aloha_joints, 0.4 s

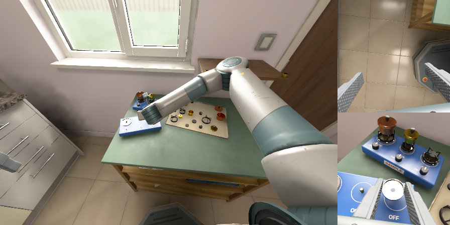R joints 96 14 -113 116 -143 80 111, 656 17 865, 74 7 -67, 9 -100 0, 45. L joints -2 89 33 133 111 -113 47, 331 467 1025, 0 0 -100, 0 -100 0, 128. Torso joints 624. Base. Head -10 43. Camera 136 -11 1354, 72 -12 -69, -17 -99 0
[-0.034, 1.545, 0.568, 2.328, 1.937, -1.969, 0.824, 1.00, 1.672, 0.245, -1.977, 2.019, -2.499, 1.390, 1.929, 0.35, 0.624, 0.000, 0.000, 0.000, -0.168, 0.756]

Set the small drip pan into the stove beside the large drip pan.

[-0.033, 1.550, 0.569, 2.328, 1.941, -1.967, 0.826, 1.00, 1.651, 0.131, -1.957, 1.936, -2.500, 1.342, 1.884, 0.27, 0.622, 0.000, 0.000, 0.000, -0.167, 0.756]
